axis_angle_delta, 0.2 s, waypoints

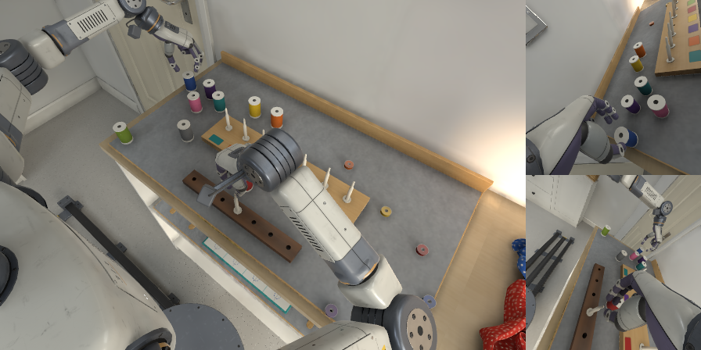R 390 6 132, 1 0 -100, 27 96 1, 13, tips 16 33 124, 24 61 125, 7 61 125, -10 40 66, -21 39 59. L 639 439 95, 0 -1 -100, -71 71 0, 43, tips 15 -18 125, 24 -76 126, 6 -76 125, -10 -41 66, -21 -39 59. Camera 167 -262 672, 43 37 -82, 63 -78 -2

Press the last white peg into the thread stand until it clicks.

right position: -0.3 0.1 -0.4; rotation: -0.05 0.73 0.68 0.6; gripper: 1.2; thumb: 0.0 0.0 0.0; index: 0.0 0.1 0.0; middle: 0.0 0.0 0.0; ring: 0.0 0.0 0.0; little: 0.0 0.0 0.0
left position: 0.2 0.4 -0.5; rotation: 0.85 -0.48 0.22 0.3; gripper: 4.2; thumb: 0.0 0.0 0.0; index: 0.0 0.0 0.0; middle: 0.0 0.0 0.0; ring: 0.0 0.0 0.0; little: 0.0 0.0 0.0
